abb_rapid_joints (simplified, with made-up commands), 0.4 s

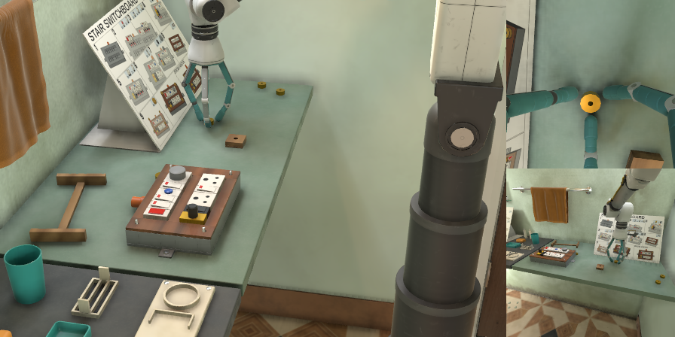R joints 71 59 -106 83 83 -57 -132, 536 -473 16, -1 0 -100, -94 35 1, 32, tips 0 -23 199, 20 11 200, -19 11 199. Torso joints 520. Base. Camera 88 1057 779, 19 -85 -49, -98 -21 -1
MoveAbsJ [71.1,59.5,-106.1,83.5,82.8,-57.1,-132.2], v10, fine, tool0;
g_MoveTo 32.0;
Set_thumb [0.0,-22.6,199.3];
Set_index [19.5,11.0,199.6];
Set_middle [-19.1,11.4,199.4];
Set_torso [519.7];
Set_base [0.0,0.0,0.0];

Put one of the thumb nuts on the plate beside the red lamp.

MoveAbsJ [70.7,59.6,-106.1,83.7,82.1,-56.3,-131.7], v10, fine, tool0;
g_MoveTo 24.0;
Set_thumb [0.0,-17.6,199.3];
Set_index [14.5,8.9,199.6];
Set_middle [-15.1,8.4,199.4];
